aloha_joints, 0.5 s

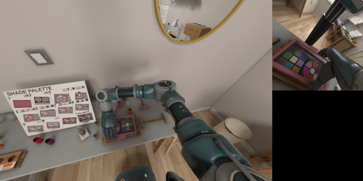R joints 74 12 -95 83 112 -92 -110, 385 66 58, -3 1 -100, -100 -1 3, 96, tips 15 -19 119, 21 112 121, 4 112 122, -13 112 119, -28 104 103. Torso joints 706. Base. Camera 133 -19 628, 68 -15 -72, -22 -98 0
[1.296, 0.205, -1.666, 1.454, 1.955, -1.603, -1.922, 1.00, 0.015, -0.019, 0.119, 0.021, 0.112, 0.121, 0.004, 0.112, 0.122, -0.013, 0.112, 0.119, -0.028, 0.104, 0.103, 0.706, 0.000, 0.000, 0.000]

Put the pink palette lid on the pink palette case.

[1.294, 0.186, -1.677, 1.430, 1.949, -1.612, -1.913, 1.00, 0.013, -0.015, 0.120, 0.021, 0.105, 0.124, 0.004, 0.107, 0.123, -0.012, 0.109, 0.120, -0.028, 0.104, 0.103, 0.706, 0.000, 0.000, 0.000]
